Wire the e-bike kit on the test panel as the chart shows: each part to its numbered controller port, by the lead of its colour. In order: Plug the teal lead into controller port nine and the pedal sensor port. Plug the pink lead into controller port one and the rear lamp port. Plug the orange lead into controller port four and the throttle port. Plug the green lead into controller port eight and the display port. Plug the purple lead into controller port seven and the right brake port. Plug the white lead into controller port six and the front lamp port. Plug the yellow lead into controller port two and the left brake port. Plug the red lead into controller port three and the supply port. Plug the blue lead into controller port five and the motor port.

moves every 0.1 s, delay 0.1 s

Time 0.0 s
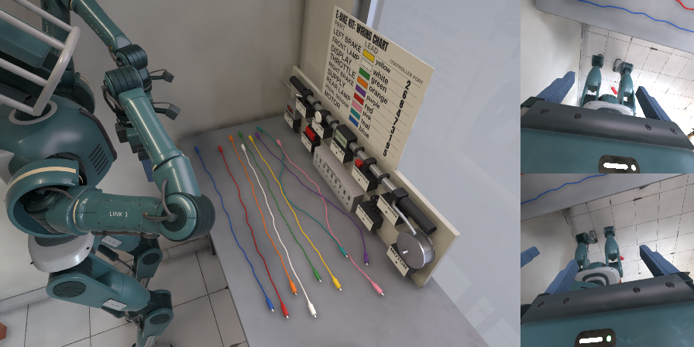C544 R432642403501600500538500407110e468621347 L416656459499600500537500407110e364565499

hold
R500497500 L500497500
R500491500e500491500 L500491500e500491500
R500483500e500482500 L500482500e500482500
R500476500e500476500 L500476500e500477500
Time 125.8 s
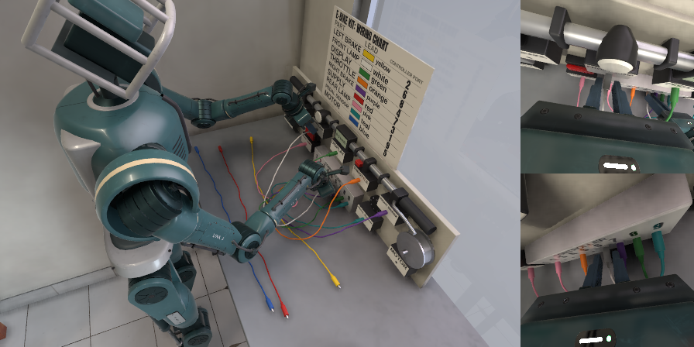C544 R562715453544577545534532412019e488682374 L546682493554582521537500407019e450669497

R461483477493506497500 L476489502500493500500
R455488476490508497500e474515488 L472500509500489501504
R452490475488510497500 L469507514500486501500
R454490472488511497500 L469509515500485500500
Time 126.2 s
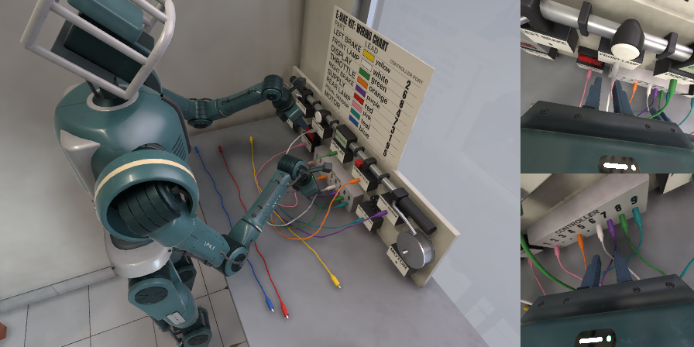C544 R547708444550580535528523407024e478688368 L536678494551582526544500410023e446671499

R458491468489513498500 L470509515500485500500
R465493462490515499500e482506489 L470509516500486500500
R476495457491517499503e489505486 L468509516500486500500
R487497453493518500500e491504485 L466511517500485500500
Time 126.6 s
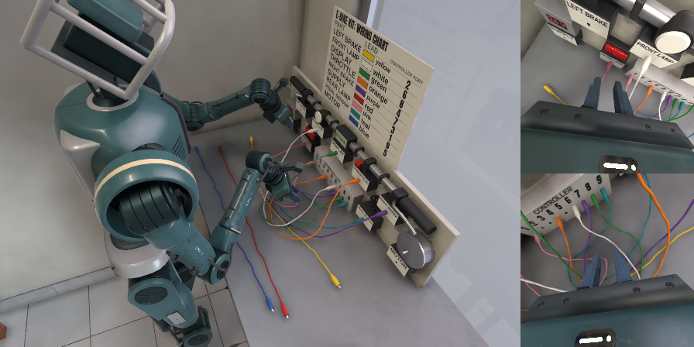C544 R529704430556582513512508401024e468692364 L523682500545582536562500422023e437675500

R497499451495519500496e491504485 L466513518501485499500
R506501448497520500500e493503483 L467515519502485499500
R512503447498519499500e496503480 L471516517501486500500
R517503446499518499500e497502478 L475516516501486500500
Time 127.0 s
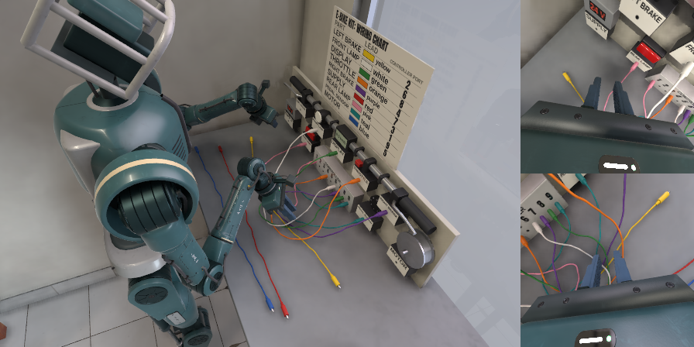C544 R527703410557582492485500401023e465694357 L509687508537581546578500437023e426679502

R519502446499517498500e498501478 L479517514501485500500
R521501446498517497500e500499479 L481518514500485500500
R525499448497516496500e505498481 L484520513500485500500
R529497455497515495500e511497487 L487520512500486500500
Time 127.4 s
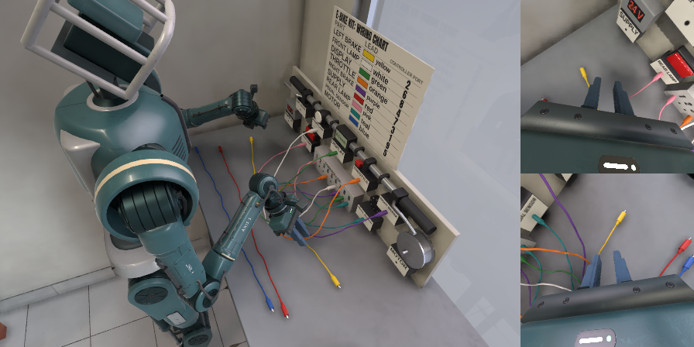C544 R535704387556580476461500408023e464694348 L499694514527581553589500455023e418681500

R532495472497516495500 L490521511500486500500
R532496488498518496500e520497525 L492521511500485500500
R525506498500518500500e512497535 L493521510499485501500
R516517499502517502500e508497531 L493520509499486501500
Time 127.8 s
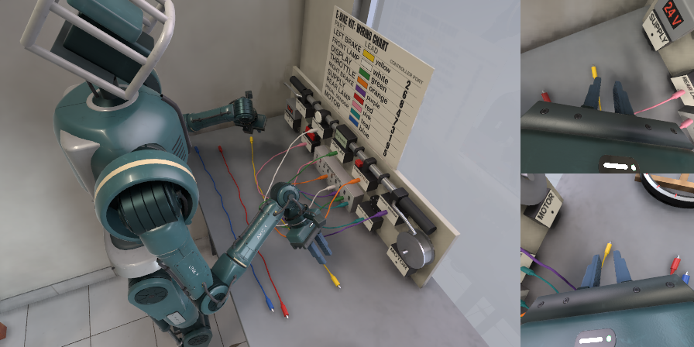C544 R548702374553575460440500420023e470693349 L495703519515581557597500475023e416683497

R508521498503517504500e506496525 L494519508499486500500
R504519498504517504500e504496525 L495519508499486500500
R502517499504517503500e501496527 L495517508499487500500
R501517500504516502500e502496523 L495516507500489500500
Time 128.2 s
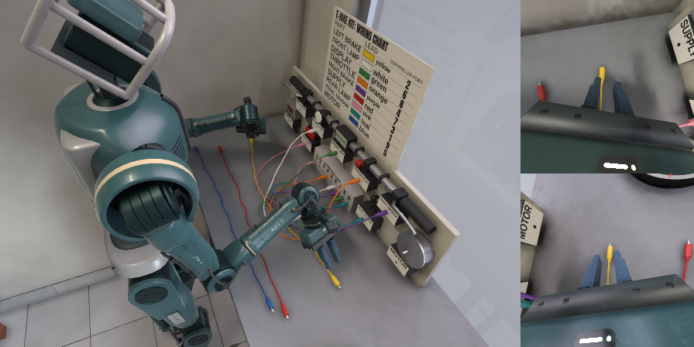C544 R552710372537579452421499438023e473691361 L492711523502582558600500496023e418685494

R501515499502513501500 L496513506500491500500
R502512498501510500500 L497511504500493500500
R501507499
L499502501
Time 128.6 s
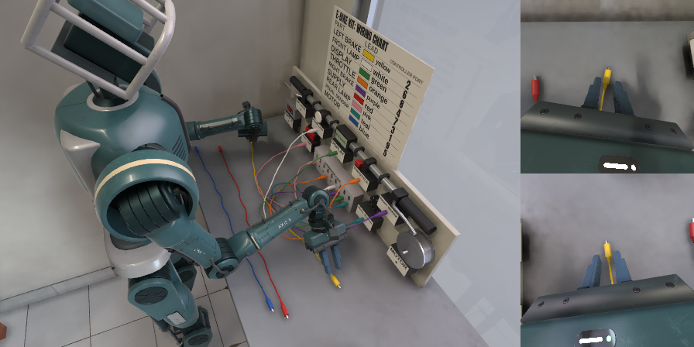C544 R553717372526582448411500455023e474690368 L490717525494582557600500510023e420686492

R500500500500500500500
R500500500
R501501499 L501501501
R502504495500502500500 L501503506
